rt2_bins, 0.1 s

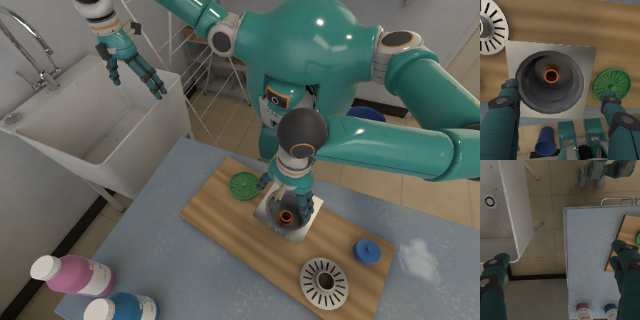R 352 -365 251, 0 0 -100, 0 100 0, 126, tips 0 -75 146, 12 74 147, -12 74 147. L 467 86 134, -2 -3 -100, -17 -98 3, 109, tips 0 64 150, 12 -62 153, -12 -62 153. Base. Camera 707 114 630, -50 -27 -82, -39 92 -7

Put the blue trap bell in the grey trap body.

0 128 128 128 128 128 128 0 128 128 128 128 128 128 128 128 128 128 128 128 128 128 128 0 128 128 128 128 127 128 128 127 128 128 128 128
